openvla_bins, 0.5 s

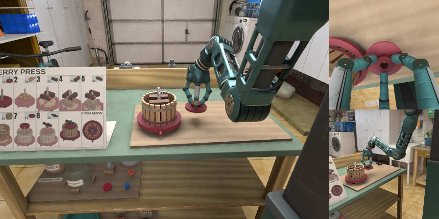R 132 -31 804, 0 88 47, 76 31 -58, 35, tips 0 -25 152, 22 13 152, -23 13 152. Base. Camera 458, 0 -88 -47

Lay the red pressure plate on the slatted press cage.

83 72 92 128 123 124 34 128 128 128 128 128 128 128 128 128 128 128 128
